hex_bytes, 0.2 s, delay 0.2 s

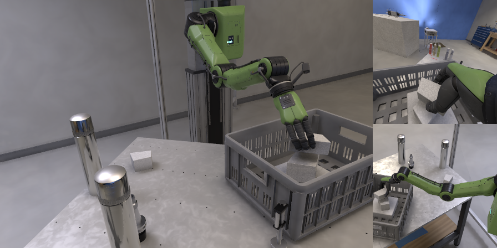R 312 350 645, 40 91 -5, -20 4 -98, 48, tips 15 15 125, 21 78 126, 4 77 125, -13 77 121. Camera 529, -3 40 92, 100 7 0

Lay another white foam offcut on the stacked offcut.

7CF80585380C805818889800800800800800800800800800800800800
